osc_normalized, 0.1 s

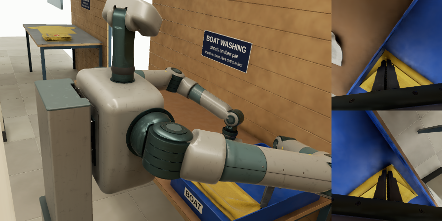R 605 -147 838, -14 0 -99, -70 -71 10, 4. L 589 118 837, -14 0 -99, 70 -71 -10, 3. Base. Camera -241 -735 1611, 48 79 -40, 87 -49 8

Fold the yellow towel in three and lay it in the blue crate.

[0.005, -0.005, 0.003, 0.000, 0.000, 0.000, 1.00, 0.000, 0.000, 0.000, 0.000, 0.000, 0.000, 1.00, 0.000, 0.000, 0.000]
